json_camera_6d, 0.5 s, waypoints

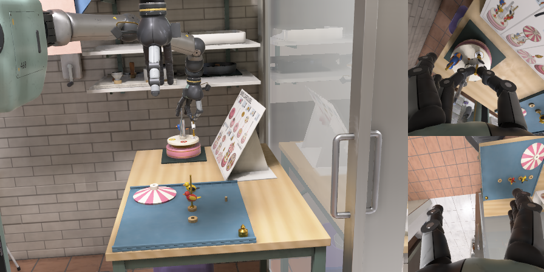R -104 -120 995, 4 96 27, -2 -27 96, 126, tips 0 -75 145, 23 74 147, 0 74 147, -23 74 147. L -46 -80 1862, -3 93 36, 65 29 -70, 1, tips 0 10 145, 23 -77 145, 0 -8 146, -23 -78 145. Base. Camera 591, -4 -96 -27
{"right": {"position": [-0.104, -0.120, 0.995], "rotation": [-0.999, 0.046, -0.003, -0.015, -0.267, 0.964], "gripper": 0.126, "thumb": [0.000, -0.075, 0.145], "index": [0.023, 0.074, 0.147], "middle": [0.000, 0.074, 0.147], "ring": [-0.023, 0.074, 0.147]}, "left": {"position": [-0.046, -0.080, 1.862], "rotation": [0.760, -0.211, 0.615, 0.650, 0.290, -0.703], "gripper": 0.001, "thumb": [0.000, 0.010, 0.145], "index": [0.023, -0.077, 0.145], "middle": [0.000, -0.008, 0.146], "ring": [-0.023, -0.078, 0.145]}, "base": [0.000, 0.000, 0.000]}

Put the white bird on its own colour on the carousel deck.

{"right": {"position": [-0.104, -0.120, 0.995], "rotation": [-0.999, 0.047, -0.003, -0.015, -0.267, 0.963], "gripper": 0.126, "thumb": [0.000, -0.075, 0.145], "index": [0.023, 0.074, 0.147], "middle": [0.000, 0.074, 0.147], "ring": [-0.023, 0.074, 0.147]}, "left": {"position": [-0.047, -0.073, 1.863], "rotation": [0.766, -0.208, 0.608, 0.642, 0.291, -0.710], "gripper": 0.000, "thumb": [0.000, 0.004, 0.142], "index": [0.023, -0.078, 0.145], "middle": [0.000, 0.003, 0.142], "ring": [-0.023, -0.078, 0.144]}, "base": [0.000, 0.000, 0.000]}
